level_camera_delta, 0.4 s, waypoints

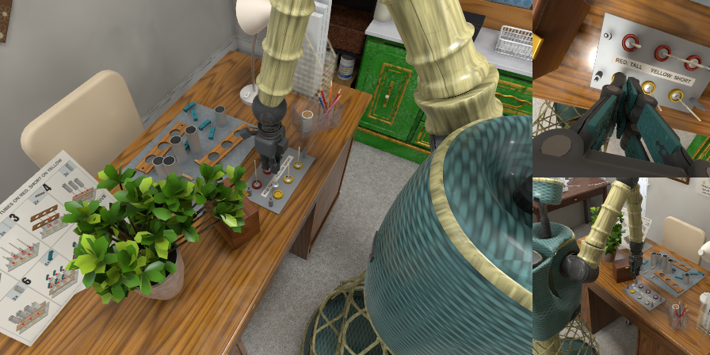R -7 790 628, 0 100 0, 51 0 86, 2. Base. Camera 942, -2 80 59, 100 3 0

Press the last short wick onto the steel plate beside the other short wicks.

R506530499500500500498 B500500500
